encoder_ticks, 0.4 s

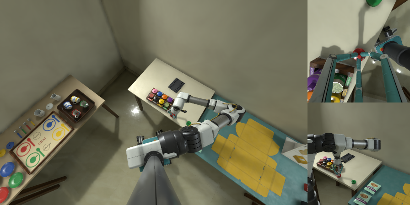R joints 30 75 -61 127 -120 76 112, 277 -279 29, 0 0 -100, -51 86 0, 9, tips 0 -9 199, 11 6 199, -10 6 199. Torso joints 442. Base. Camera 33 -25 1141, 35 -9 -93, -25 -97 0
2388,2898,1357,3495,683,2908,3323,9,0,-9,199,11,6,199,-10,6,199,442,0,0,2048

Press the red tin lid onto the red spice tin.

2508,2825,1411,3497,779,3069,3340,0,0,3,195,-6,-3,193,6,-4,193,443,0,0,2048
